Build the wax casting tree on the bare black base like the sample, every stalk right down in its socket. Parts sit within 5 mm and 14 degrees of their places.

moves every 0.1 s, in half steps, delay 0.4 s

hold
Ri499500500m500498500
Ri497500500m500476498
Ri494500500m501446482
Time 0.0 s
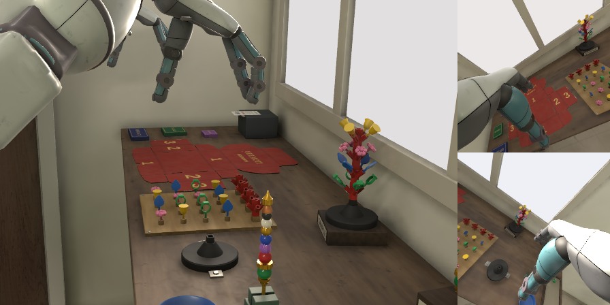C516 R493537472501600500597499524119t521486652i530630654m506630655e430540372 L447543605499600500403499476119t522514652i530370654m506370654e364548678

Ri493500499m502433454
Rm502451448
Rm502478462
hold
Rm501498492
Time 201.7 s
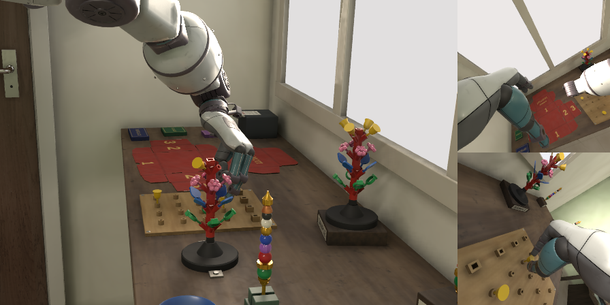C516 R500603540480594472562490422004t522542653i524578654m508554592e451497487 L447482605499600500403499476119t522514652i530370654m506370654e362497668

R500468500502492502500t501509497m500500496
R498464496506482506500
R501460486505472510500t500505498i500496499m500500496
R502462478505468514500t500503499m500500496
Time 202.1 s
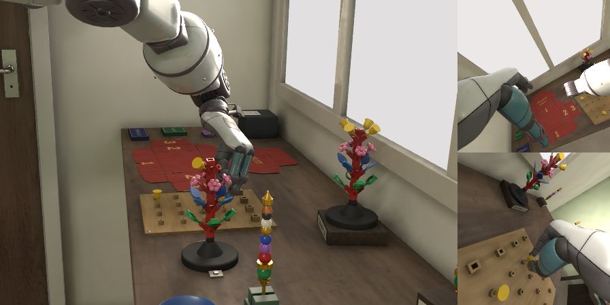C516 R500602540480594472562490422002t521543653i524577654m509554586e451496486 L447482605499600500403499476119t522514652i530370654m506370654e362497668

R502468478505472512500t499493503i499507503m500500510
R501484486504484506500t499496503i499504503
R500496496t499498502i499502502
Rt500503501i500496501
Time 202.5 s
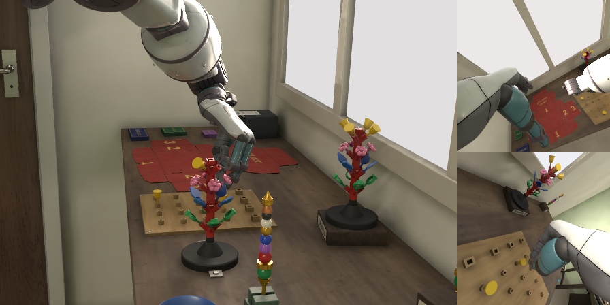C516 R500594538479593471573495432000t522551650i525568652m509554582e454487478 L447482605500600500403499476119t522514652i530370654m506370654e362497668

Rt500505500i501494500
Ri501494500
Ri501495499
Rt501503499i501495498m500500499
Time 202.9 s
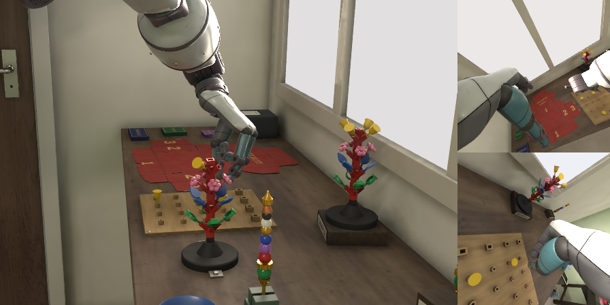C516 R500591536478593471580500440000t521547653i524572655m509554592e454484474 L447482605499600500403499476119t522514652i530370654m506370654e362497668

R500502502t500498499i499502499
R500502504500502498500t500488500i498512500m499500500
R500504506500506498500t500482500i498517500m500500501
R499504508498508498500t500484500i498515500
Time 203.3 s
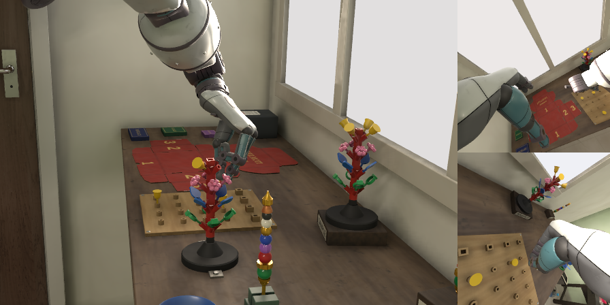C516 R500591536478593471580500440000t521550654i525567655m509554593e454484474 L447482605500600500403499476119t522514652i530370654m506370654e362497668

R499506508498508498500
R499508510498508496500t500496500
R499510512498512496500
R499514512498514496500
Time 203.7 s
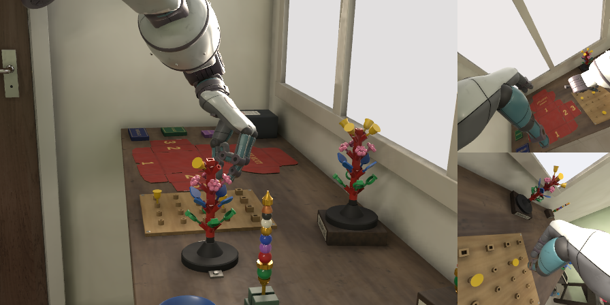C516 R500591537478593471578499438009t521537653i523579655m508554593e454485476 L447482605499600500403499476119t522514652i530370654m506370654e362497668

R499516510496514494500
R499518508496514494500
R500518506496514496500
R500516502498512496500
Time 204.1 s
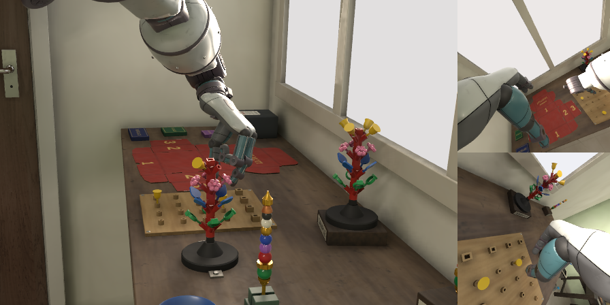C516 R500593539478594472573496432018t521531653i523585655m509554593e453488480 L447482605499600500403499476119t522514652i530370654m506370654e362497668

R500516502498510496500
R500516500498508496500
R500516500
R500516500
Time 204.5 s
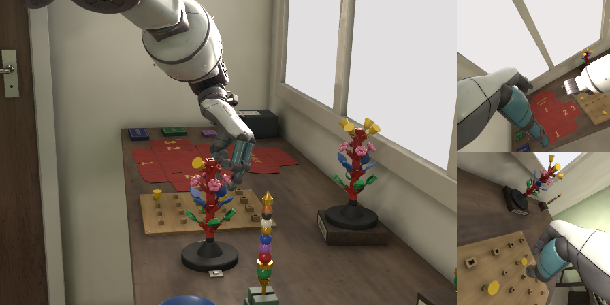C516 R500597541479594472566492425019t521531653i523585655m509554593e452493485 L447482605499600500403499476119t522514652i530370654m506370654e362497668

R500514500
R500512500
R500508500
R500508500
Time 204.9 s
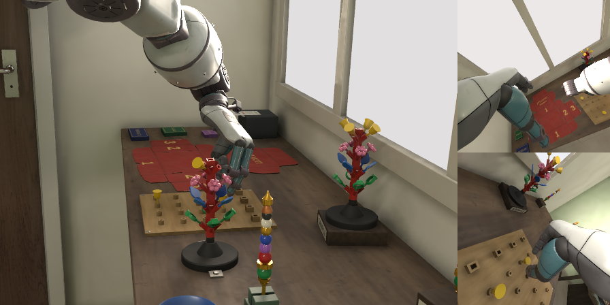C516 R500600541480594472562490422019t521531653i523585655m509554593e451496486 L447482605499600500403499476119t522514652i530370654m506370654e362497668

hold
hold
hold
Rt500503500i500498500
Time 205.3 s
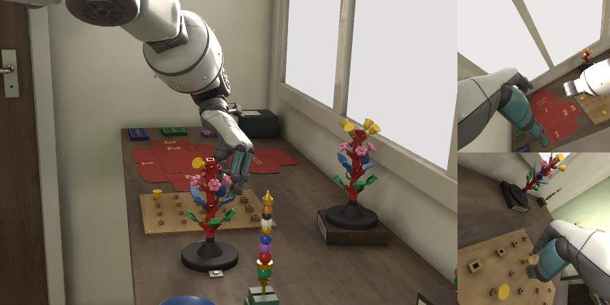C516 R500602541480594472562490422019t521531653i523585655m509554593e451497487 L447482605499600500403499476119t522514652i530370654m506370654e362497668

R500500498t500506500i500495500
Rt500506500i501495500
R500498498t500505500i501495500
Rt500504500i501495500
Rt500504500i500495500
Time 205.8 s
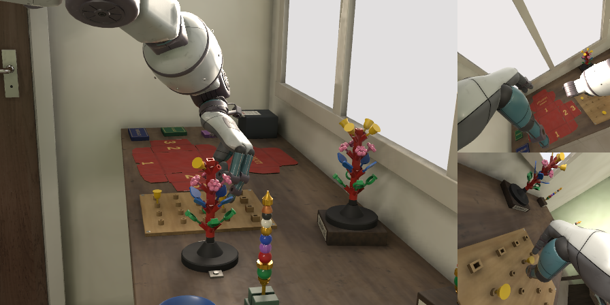C516 R500603541480594472562490422017t521532653i523584655m509554593e451497487 L447482605499600500403499476119t522514652i530370654m506370654e362497668

Rt500504500i500495500
Rt500501500i500499500
Rt500503499i500496499m500500499
R500502500t501507498i501493498m500500496
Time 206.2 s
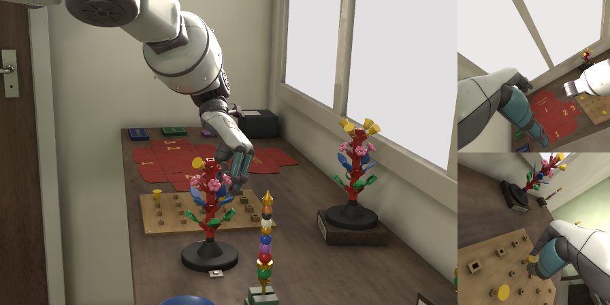C516 R500603540480594472562490422007t521539653i524578655m509554593e451497487 L447482605499600500403499476119t522514652i530370654m506370654e362497668

Rt501510497i502489497
R500500500m500500496
R500490500500500502500t501511497i502489496m500500496
R500480500m500500496
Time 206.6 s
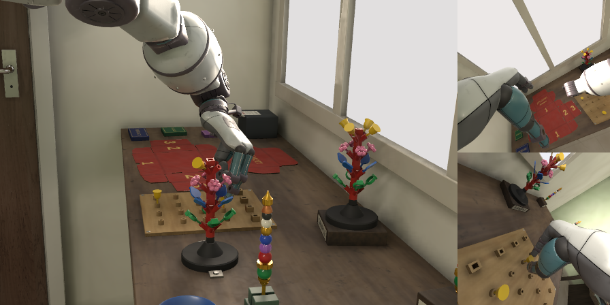C516 R500603540480594472562490422005t521540653i524576655m509554593e451497487 L447482605499600500403499476119t522514652i530370654m506370654e362497668

R500468498502492504500i501489497m500500496
R498462494506482506500m500500496
R501458486507472511500m500500496
R502462478505468512500m500500496
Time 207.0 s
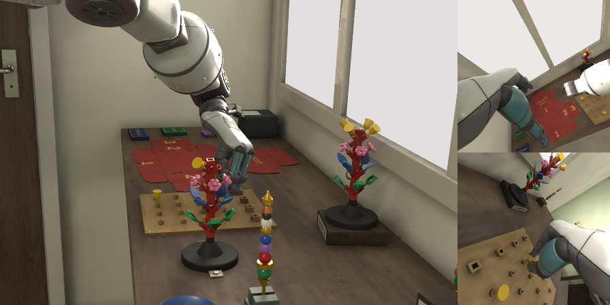C516 R500601540479594472562491422004t521541653i524574655m509555587e451496486 L447482605499600500403499476119t522514652i530370654m506370654e362497668

R504466472505466514500m500500496
R504466470505464514500
R504466468505464514500
R502468468505466516500
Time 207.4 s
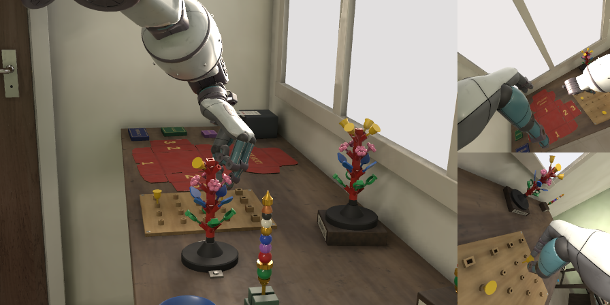C516 R500594538478594472573497432004t521541653i524574655m509555582e454487477 L447482605500600500403499476119t522514652i530370654m506370654e362497668

R500468468503466516500
R502468468501466516500
R503470466501464516500
R503470466501464516500
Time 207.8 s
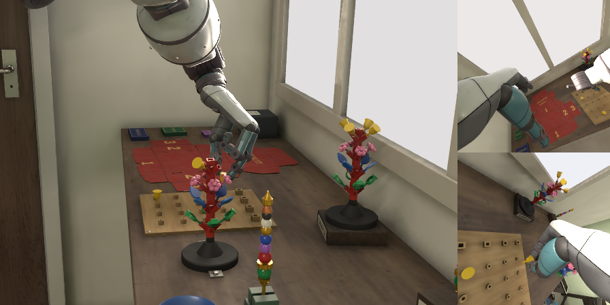C516 R501587532477592468588506453004t521541653i524574655m509555579e455479464 L447482605500600500403499476119t522514652i530370654m506370654e362497668

R500470468499466514500
R500470468497466514500
R502472468497466516500
R503470466495466516500
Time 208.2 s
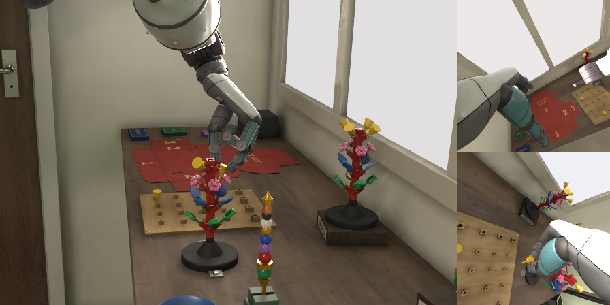C516 R501580525475589462596517478004t521541653i524574655m509555579e455472452 L447482605499600500403499476119t522514652i530370654m506370654e362497668

R500472468495464514500
R501472466495464514500
R500472468493466514500e490472467
R501472466491466513500
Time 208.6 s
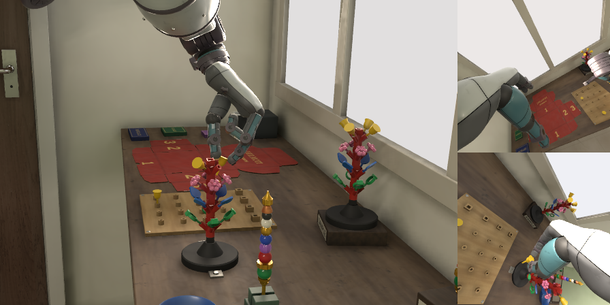C516 R501574518477586454596527502004t521541653i524574655m509555579e454467443 L447482605500600500403499476119t522514652i530370654m506370654e362497668

R500472468491466511500
R499472466491466511500
R498474468491466511500
R498476468489468511500t503511497m500501500
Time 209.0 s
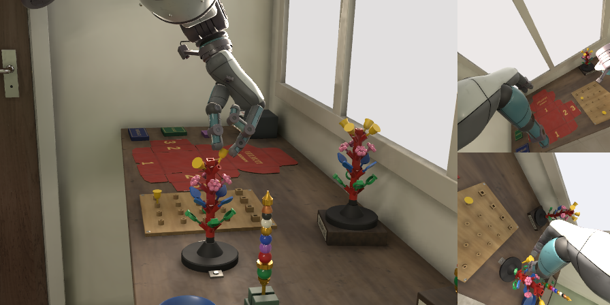C516 R502568510482581444590537524004t521541653i524574655m509555579e452461436 L447482605499600500403499476119t522514652i530370654m506370654e362497668

R498480472489472509500
R500484476492478505500
R497494482496486504500
R495504488498492502500
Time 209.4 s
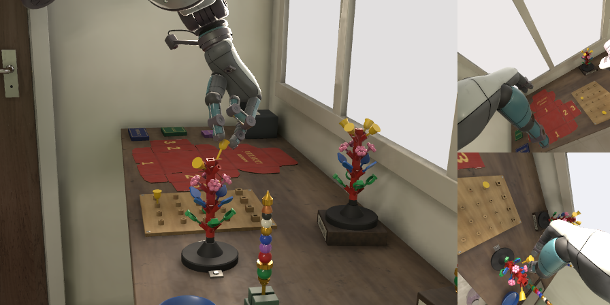C516 R502562503491576435578546543004t521541653i524574655m509555579e449458429 L447482605500600500403499476119t522514652i530370654m506370654e362497668

R496506494
hold
hold
R500500500
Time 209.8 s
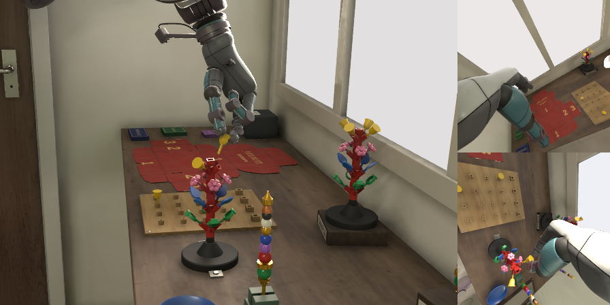C516 R502559498498572431570551551004t522541653i524574655m509556579e448456425 L447482605499600500403499476119t522514652i530370654m506370654e362497668

R500500498500500502500
R500500498502502504500
R502498498504506506500
R504498500503508508500
R502498500503508510500
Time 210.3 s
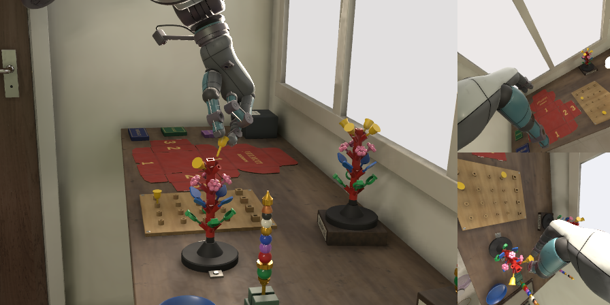C516 R501560498499572431569551551004t522541653i524574655m509556579e448456425 L447482605499600500403499476119t522514652i530370654m506370654e362497668

R500504498
R498506494
R496506494
R498504496
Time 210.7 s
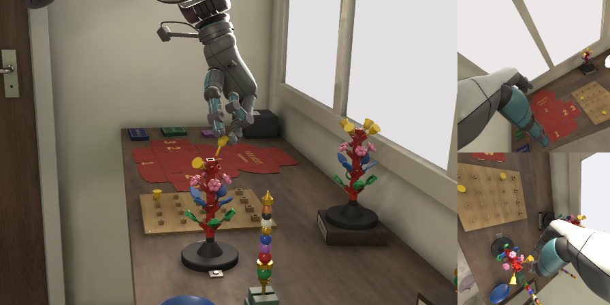C516 R501559497492573432568553550004t522541653i524574655m509556579e448457425 L447482605500600500403499476119t522514652i530370654m506370654e362497668

R498504498
R498506498
R498508498
R498508498
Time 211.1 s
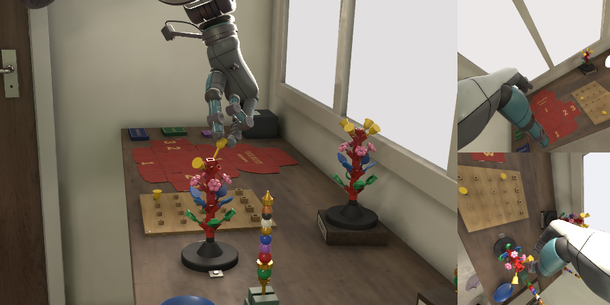C516 R501560496490573433568554549004t522541653i524574655m509556579e448458424 L447482605499600500403499476119t522514652i530370654m506370654e362497668

R498508496
R498508496
R500508500496502502500
R504508504492502505500e510498533
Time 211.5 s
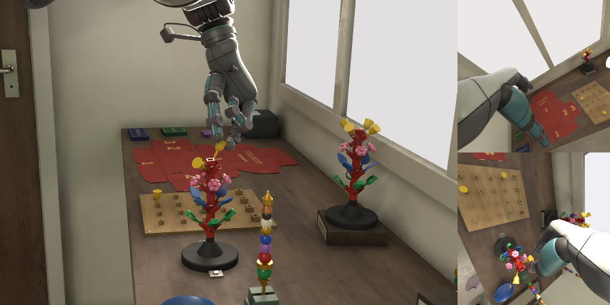C516 R501562496490573433568554549004t522541653i524574655m509556579e448459424 L447482605499600500403499476119t522514652i530370654m506370654e362497668

R505508508487502507500
R505506508488502505500
R504504504
R502502500498500502500
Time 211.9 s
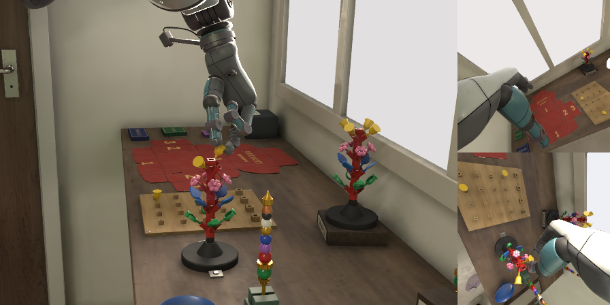C516 R500563495489572431568556547004t522541653i524574655m509556579e449459426 L447482605500600500403499476119t522514652i530370654m506370654e362497668

hold
hold
R498500500
R500500502
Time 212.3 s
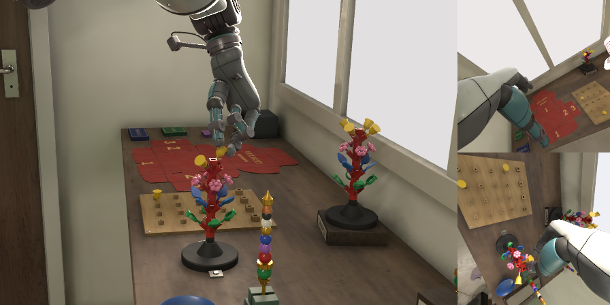C516 R501564497486567427567561543004t522541653i524574655m509556579e450460431 L447482606499600500403499476119t522514652i530370654m506370654e362497668

R502496504
R504492506
R504488506
R506490506
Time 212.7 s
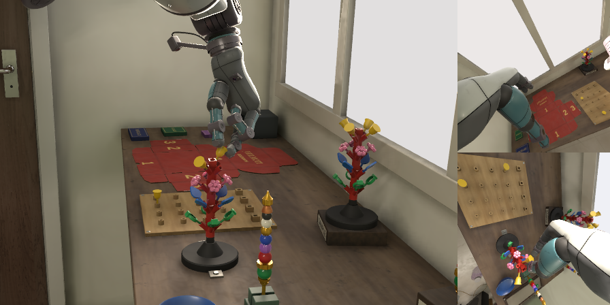C516 R501564496485567427566561543004t522541653i524574655m509556579e450460431 L447482605499600500403499476119t522514652i530370654m506370654e362497668

R506490506
R506490506
R506490506
R506492506
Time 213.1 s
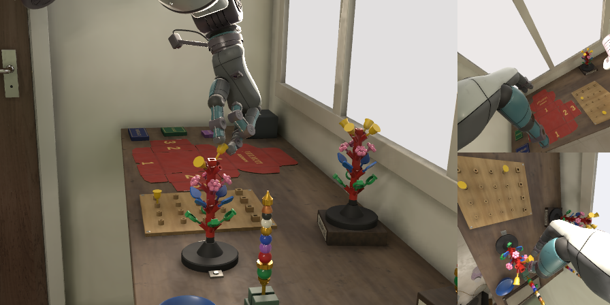C516 R502563497485567427566561543004t522541653i524574655m509556579e450459432 L447482605499600500403499476119t522514652i530370654m506370654e362497668

R502494504
hold
Rt501511497i502488496
hold
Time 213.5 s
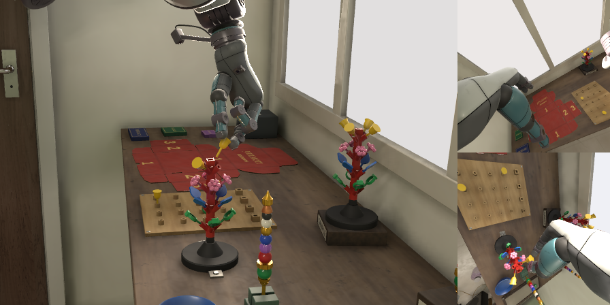C516 R503561499485567427566561543004t522541653i524574655m509556579e451458434 L447482605499600500403499476119t522514652i530370654m506370654e362497668

R500500500502500498500
R498498496506500496500
R495496490509500493500
R495496486511500491500
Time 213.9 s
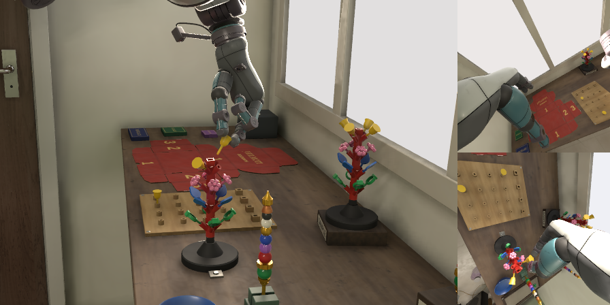C516 R503560499485567427566561543004t522541653i524574655m509556579e451458434 L447482605499600500403499476119t522514652i530370654m506370654e362497668

R493498487511498493500
R495502492508498497500
R496506496504500498500
R498508496
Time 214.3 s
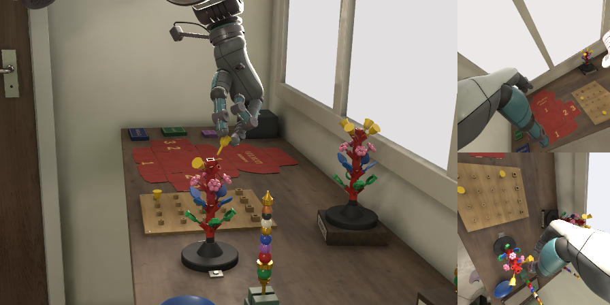C516 R503560498488570430568557546004t521541653i524574655m509556579e449457428 L447482605499600500403499476119t522514652i530370654m506370654e362497668

R498508496
R498506496
R496504496
R496506498
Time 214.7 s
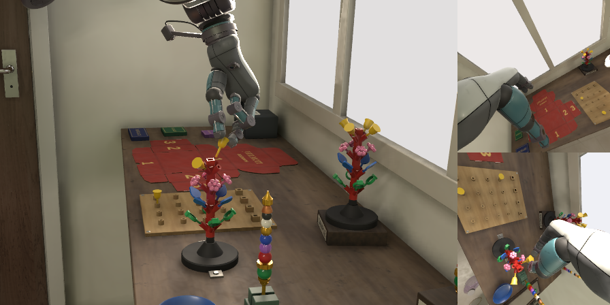C516 R502561496491574433570553549004t521541653i524574655m509556579e448458424 L447482605499600500403499476119t522514652i530370654m506370654e362497668

R498508498
R498510498
R498510496498500500500
R500508500494500504500
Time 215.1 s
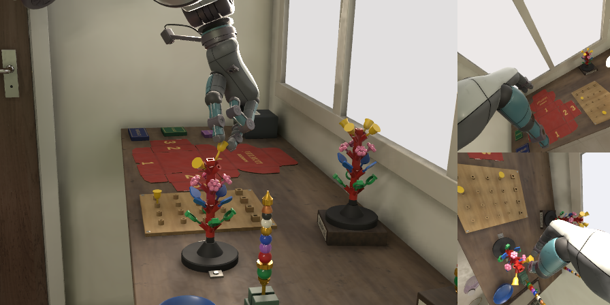C516 R501562496491574433570553549004t521541653i524574655m509556579e448458423 L447482605499600500403499476119t522514652i530370654m506370654e362497668

R504506504492500505500
R505506508490500505500
R503506508490500505500
R502504504
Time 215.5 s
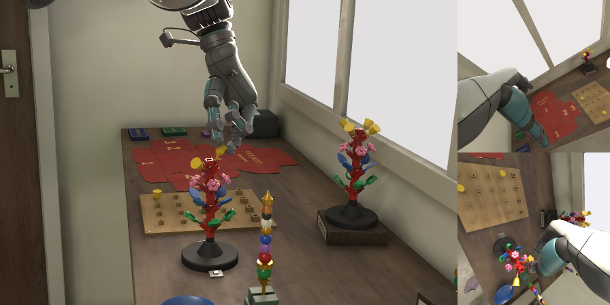C516 R501564495490573433569553548004t521541653i524574655m509556579e448459424 L447482605499600500403499476119t522514652i530370654m506370654e362497668

R500502500498500502500
hold
hold
hold
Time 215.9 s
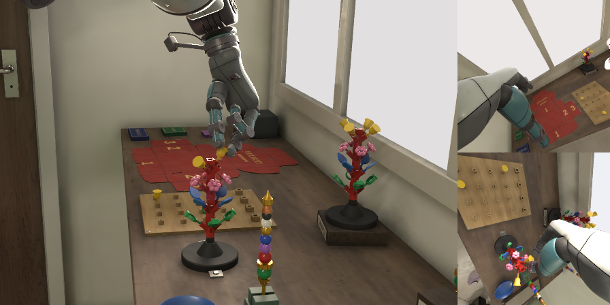C516 R502565496487568428567559544004t521541653i524574655m509556579e450460430 L447482605499600500403499476119t522514652i530370654m506370654e362497668

hold
Rt501506498i501494498
Rt500501500i500499500
Rt500499500i500501500
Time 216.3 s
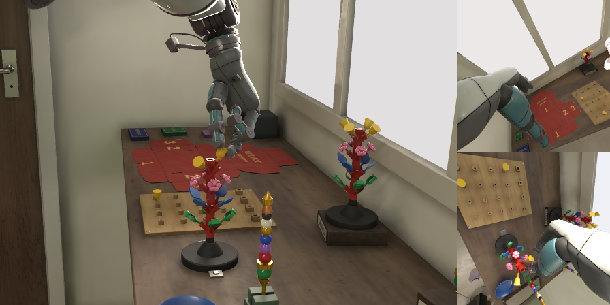C516 R501565496487568428567560544004t521541653i524574655m509556579e450460430 L447482605500600500403499476119t522514652i530370654m506370654e362497668

hold
Rt500499500i500501500
hold
Rt500496500i499504500
